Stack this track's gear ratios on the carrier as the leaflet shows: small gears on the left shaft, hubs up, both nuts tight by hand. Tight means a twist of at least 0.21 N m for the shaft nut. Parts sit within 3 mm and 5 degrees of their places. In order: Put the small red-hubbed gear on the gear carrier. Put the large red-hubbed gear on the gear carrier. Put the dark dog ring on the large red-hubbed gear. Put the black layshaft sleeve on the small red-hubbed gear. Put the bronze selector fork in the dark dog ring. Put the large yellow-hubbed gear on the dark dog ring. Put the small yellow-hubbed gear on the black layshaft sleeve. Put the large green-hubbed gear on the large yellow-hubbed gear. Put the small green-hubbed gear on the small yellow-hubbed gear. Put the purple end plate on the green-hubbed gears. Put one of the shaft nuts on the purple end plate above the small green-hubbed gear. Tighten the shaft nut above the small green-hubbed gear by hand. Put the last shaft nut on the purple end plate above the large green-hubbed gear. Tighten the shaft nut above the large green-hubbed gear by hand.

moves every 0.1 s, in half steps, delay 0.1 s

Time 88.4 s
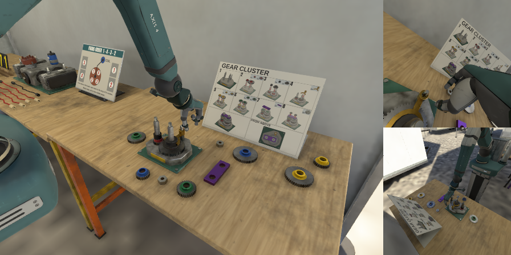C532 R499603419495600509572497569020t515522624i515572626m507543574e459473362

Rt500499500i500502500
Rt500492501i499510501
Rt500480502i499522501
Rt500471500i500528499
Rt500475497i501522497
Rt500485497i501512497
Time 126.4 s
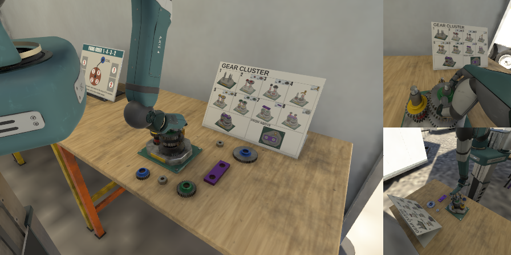C532 R480604411477582553592500539016t516525608i517568609m506545562e479478392

Rt500493500m500499507
Rt500497499i500504499m500498507
Rm500500506
Ri500499500m500500505
hold
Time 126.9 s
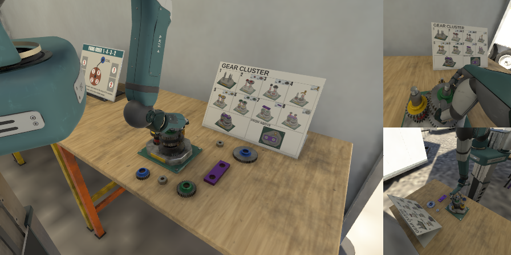C532 R480604411477582553592500539026t516518607i516576607m506543571e479478392

hold
R507488484498504499500t500499500i500501500m500500501
R515480463498508499500
R523490436500516500500
R528506420500520500500i500501500
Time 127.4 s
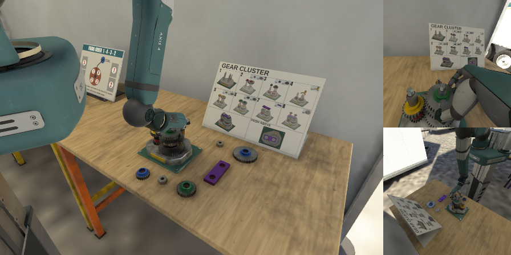C532 R482601406480582553594500535027t516518607i516576608m506543574e484477389

R519508445500514500500
hold
hold
hold
R503500499
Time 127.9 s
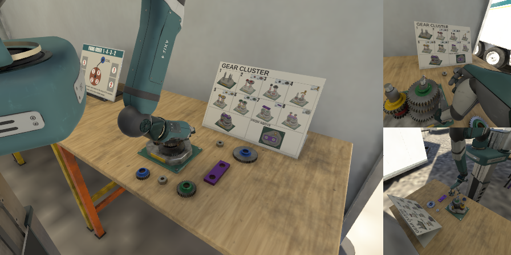C532 R485602397484582555596500527027t516518607i516576608m506543574e488480386

Rt500498504i499503506
Rt501491512i498512514
Rt502481516i499522515
Rt498475511i500523508
Rt498480504i501514502
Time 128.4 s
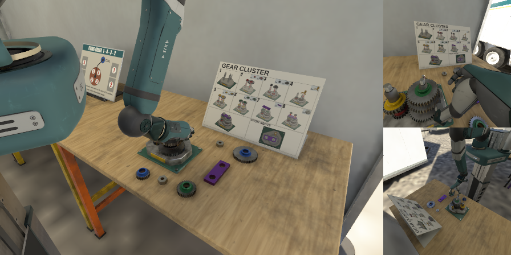C532 R485602397484582555596500527051t518503622i514596624m506543574e488480386

Rt499490500i501506500
Rt500496499
hold
R501502494500502500500t499509501i500495502
R507506475500506500500t500515501i500488501
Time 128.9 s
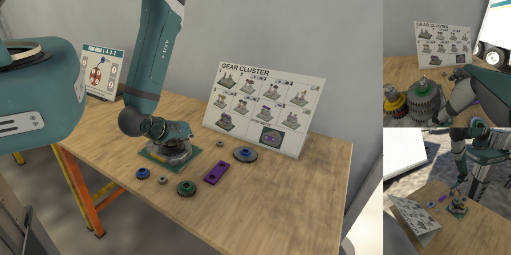C532 R485602396484582555596500527071t516489623i515605624m506543574e489480386

R514512451500514500500t500509501i500488501
R518520431500520500500t500506500i500496500
R521526420500524500500i500499500
R521534420501526498500t500508501i500494501
R519540421501526498500t500501500i500496500
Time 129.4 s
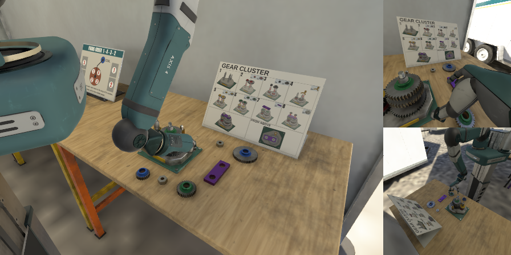C532 R489606383492582557599500513052t516502624i515594626m506543574e498489379

R516546422500526500500t500507500i500494500m500500499
R514548427500526500500t500498499i500501499m500500501
R511540441500520500500m500500501
R508530458498516499500
R505516476
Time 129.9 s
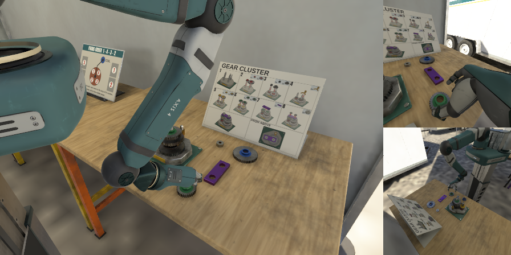C532 R493618364505582558600500491046t516505624i515589625m506543574e508507363

hold
hold
R500500500
R499502502
R501514512500496500500
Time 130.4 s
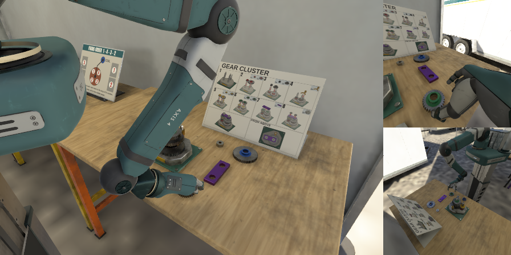C532 R494620361508582557599500487048t516504624i515590625m506543575e509510360

R501526522500494500500
R501530527500492500500
R500530524499492502500t500502500i500498500
R501526516t500508501i500493501m500500499
R500520509500498500500t500504500i500495500
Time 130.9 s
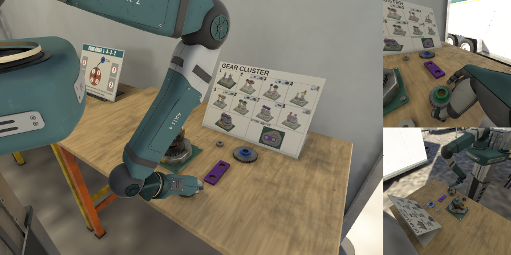C532 R494628367503582557600500493044t516506624i515588625m506543574e506514364

R500512504t500509500i500492500m500500499
Rt499501500i500499500m500500501
Rt499509500i500490500m500500499
Rt499516499i501483499m500500497
Rt499521498i501479498
